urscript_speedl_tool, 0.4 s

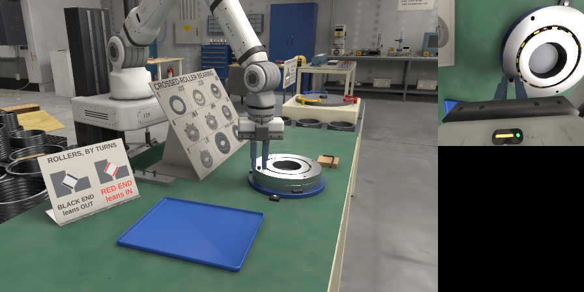R 102 324 828, -1 100 0, 100 1 -2, 15. Base. Camera 389, 0 31 95, 100 1 0

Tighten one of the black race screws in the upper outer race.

speedl(in_tool([0.000, 0.001, -0.002, 0.00, 0.00, -0.01]), a=5)
rq_move(254)
set_base([0.000, 0.000, 0.000])
